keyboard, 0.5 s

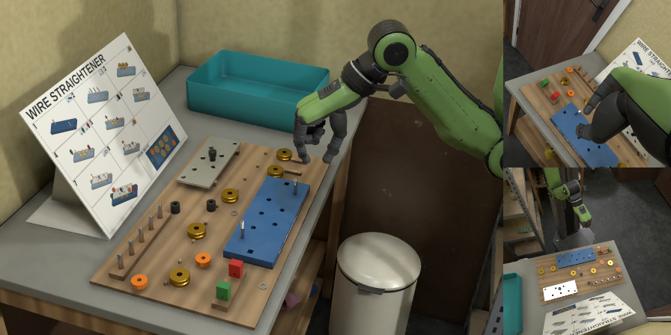R 122 565 889, 0 100 0, -100 0 -4, 10, tips 15 29 124, 15 64 125, 6 44 75, -10 40 67. Base. Camera 808, 1 55 83, 100 -2 0

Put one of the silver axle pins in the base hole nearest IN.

B 0 0 8.4
